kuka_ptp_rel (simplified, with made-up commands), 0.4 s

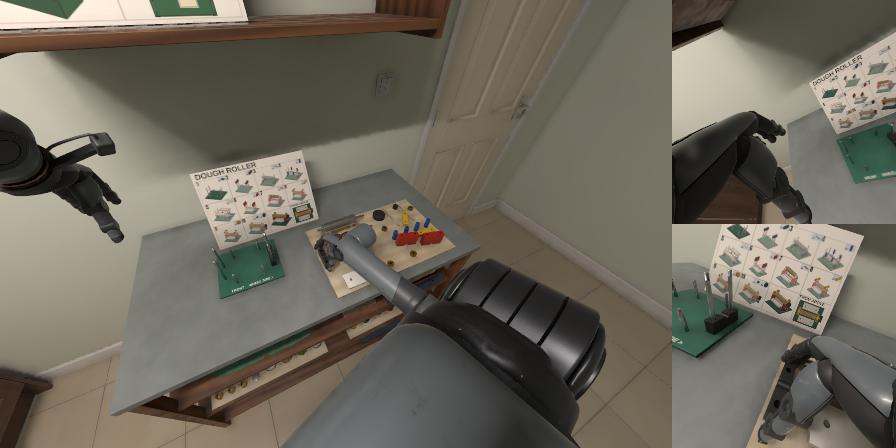R joints -10 24 -1 102 28 -50 25, 515 -352 33, 10 33 -94, 95 -30 0, 93, tips 17 -8 123, 29 101 125, 6 103 125, -13 40 67. L joints 92 57 -67 92 -107 79 -124, 604 58 430, 0 0 -100, -100 0 0, 96, tips 17 13 122, 29 -106 123, 6 -107 125, -18 -107 121. Torso joints 756. Base. Head -41 45. Camera 111 -53 713, 53 -46 -71, -66 -75 0

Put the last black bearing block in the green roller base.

R: GRIP(61.9)
R: SET_thumb({thumb_x 0.1, thumb_y 8.8, thumb_z 1.2})
R: SET_index({index_x -0.8, index_y -6.2, index_z 1.2})
R: SET_middle({middle_x 0.0, middle_y -6.5, middle_z 0.2})
